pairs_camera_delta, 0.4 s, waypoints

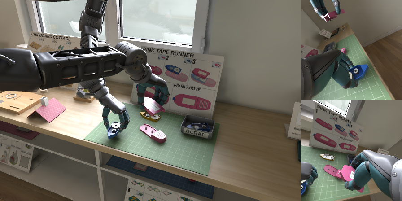R -3 8 788, -8 83 55, 76 -31 57, 45, tips 15 14 124, 21 74 125, 4 74 125, -13 73 122. L -146 110 933, -4 92 39, -97 -13 22, 38, tips 15 -19 124, 21 -71 125, 4 -72 125, -13 -72 122. Base. Camera 593, 2 -87 -48

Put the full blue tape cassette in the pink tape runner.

R: position x=+0 y=+0 z=+0 grip=-15 thumb thumb_x=+0 thumb_y=+24 thumb_z=-5 index index_x=+0 index_y=-13 index_z=-3 middle middle_x=+0 middle_y=-7 middle_z=-2 ring ring_x=+0 ring_y=-3 ring_z=-1 | L: position x=+23 y=-21 z=-6 rotation rx=-0.3 ry=+22.0 rz=+12.2 grip=-15 thumb thumb_x=+0 thumb_y=-15 thumb_z=-3 index index_x=+0 index_y=+9 index_z=-2 middle middle_x=+0 middle_y=+3 middle_z=-1 ring ring_x=+0 ring_y=+2 ring_z=-1 | base forward=+0 left=+0 turn_left=+0.0
